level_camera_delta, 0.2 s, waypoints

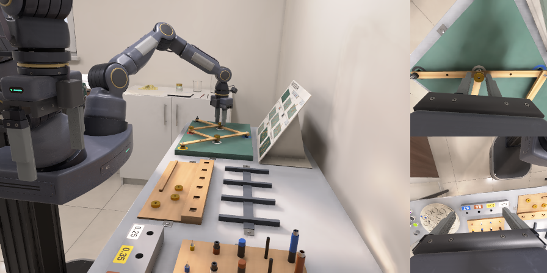R -218 174 414, 0 100 0, 14 0 99, 110. L 87 372 1366, 0 100 0, 63 0 -78, 34. Base. Camera 430, 1 31 95, 100 -4 0

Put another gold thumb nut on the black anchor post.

R500500500 L499490498500498499500 B500500500
